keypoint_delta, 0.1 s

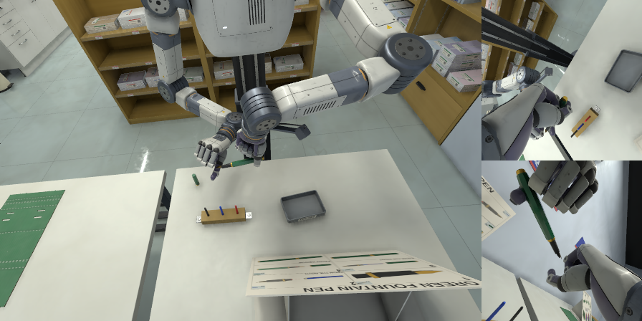R -169 565 428, -46 48 -75, -10 -87 -49, 0, tips 37 41 118, 20 42 64, 6 40 64, -10 37 61, -22 37 58. L -35 528 420, -34 89 -32, -11 -37 -92, 0, tips 36 -60 113, 21 -42 66, 5 -40 64, -10 -37 59, -22 -37 55. Base. Camera 755, -9 76 64, 99 11 0

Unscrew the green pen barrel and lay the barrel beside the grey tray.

R519495501499500499499500499t500500500i500500500m500500500r500500500l501500500 L500500500t495482487i499501499m500500500r500500500l500500500 B500500500
